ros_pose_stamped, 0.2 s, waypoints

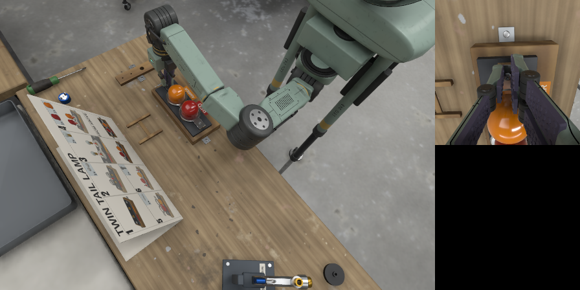R 564 -339 933, 0 0 -100, -99 15 0, 8. Camera 917 151 1714, -37 -23 -90, -71 69 11
pose: {position: {x: 0.5643, y: -0.3385, z: 0.9333}, orientation: {x: -0.654, y: 0.757, z: -0.002, w: 0.000}}
gripper: {position: 0.0075}

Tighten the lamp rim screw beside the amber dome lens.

pose: {position: {x: 0.5614, y: -0.3362, z: 0.9333}, orientation: {x: -0.426, y: 0.905, z: 0.000, w: 0.000}}
gripper: {position: 0.0000}
